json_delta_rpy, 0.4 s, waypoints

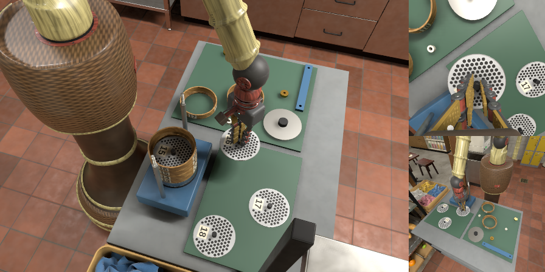R 505 -349 133, 1 0 -100, 52 -85 1, 11. Base. Camera 329 -854 959, 7 54 -84, 99 -14 0

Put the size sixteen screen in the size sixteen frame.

{"arm": {"position": {"x": -43.8, "y": -13.2, "z": 93.6}, "rotation": {"roll": 0.2, "pitch": 0.2, "yaw": 0.0}, "grip": 0.00}, "base": {"forward": 0.2, "left": 0.1, "turn_left": 0.0}}
